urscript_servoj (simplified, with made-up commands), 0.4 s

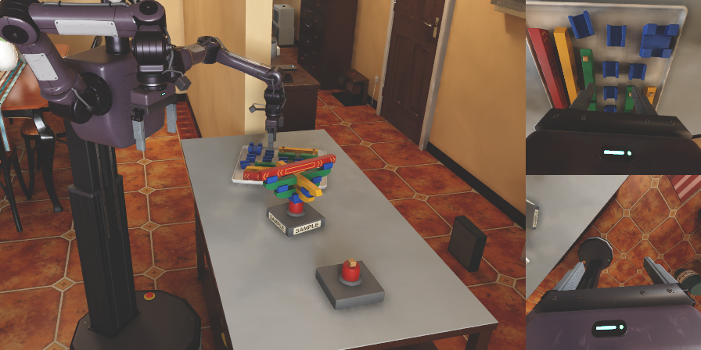R joints -6 146 26 104 -84 57 124, 410 -305 497, 0 0 -100, 0 -100 0, 110. L joints 104 99 -122 85 -71 -1 92, 302 609 103, 0 0 -100, -28 96 0, 69. Torso joints 816. Base. Camera 1103 -1202 977, -37 80 -46, 90 43 2
right: servoj([-0.1121, 2.5519, 0.4539, 1.8088, -1.4643, 0.9911, 2.1677])
right: rq_move(0)
left: servoj([1.8125, 1.7340, -2.1278, 1.4782, -1.2477, -0.0106, 1.6035])
left: rq_move(95)
set_torso([0.816])
set_base([0.000, 0.000, 0.0000])

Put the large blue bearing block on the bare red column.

right: servoj([-0.1147, 2.5516, 0.4535, 1.8078, -1.4626, 0.9895, 2.1682])
left: servoj([1.7462, 1.8962, -2.1326, 1.4163, -1.1645, 0.0038, 1.4278])
set_base([0.000, 0.000, 0.0002])
